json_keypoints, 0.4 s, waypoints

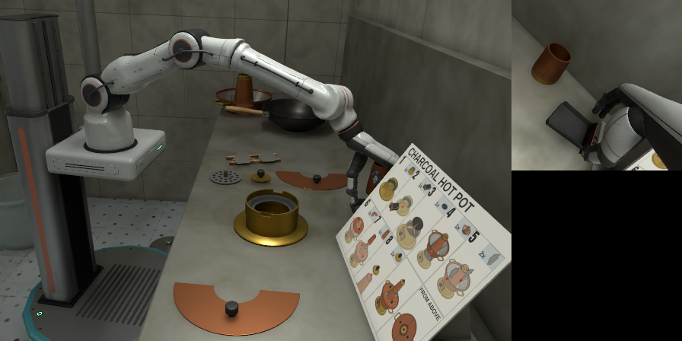R 898 -185 71, 3 -21 -98, 99 15 0, 76, tips 21 17 177, 34 115 179, 9 116 178, -14 57 94, -30 55 84. Base. Camera 722 -1215 593, -13 90 -41, 99 16 4
{"arm": {"points": [894.5, -159.7, 188.0, 850.8, -191.8, 70.6, 946.2, -177.6, 70.8], "thumb": [21.0, 17.4, 176.7], "index": [33.8, 114.8, 178.6], "middle": [9.3, 115.6, 178.4], "ring": [-13.6, 57.1, 94.0], "little": [-30.3, 55.3, 84.5]}, "base": [0.0, 0.0, 0.000]}

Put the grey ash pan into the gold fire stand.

{"arm": {"points": [892.5, -160.3, 142.3, 848.8, -192.4, 24.9, 944.2, -178.2, 25.1], "thumb": [21.0, 18.0, 176.7], "index": [33.6, 114.4, 178.6], "middle": [9.3, 114.7, 178.3], "little": [-29.5, 55.4, 84.1]}}
